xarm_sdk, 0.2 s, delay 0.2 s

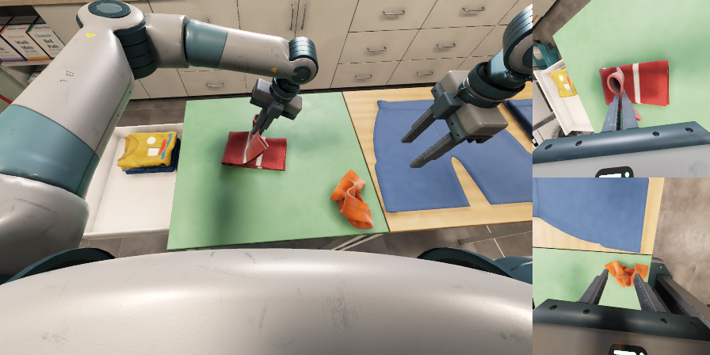R 396 -353 1057, 1 1 -100, -100 1 -1, 60. L 547 26 947, 4 39 -92, -10 -91 -39, 5. Base. Head 0 63. Camera 118 -3 1468, 45 0 -89, 0 -100 0
right.set_servo_cartesian([396.2, -353.1, 1057.1, -179.7, 0.8, -90.3])
right.set_gripper_position(397)
left.set_servo_cartesian([546.8, 25.7, 947.5, -156.9, 0.3, -6.1])
left.set_gripper_position(36)
base.move(0.0, 0.0, 0.0)
head.move(0.0, 63.1)

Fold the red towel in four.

right.set_servo_cartesian([395.0, -356.1, 1057.3, -179.8, 0.6, -90.3])
left.set_servo_cartesian([542.6, -11.4, 908.3, -147.0, 0.0, -6.1])
left.set_gripper_position(31)
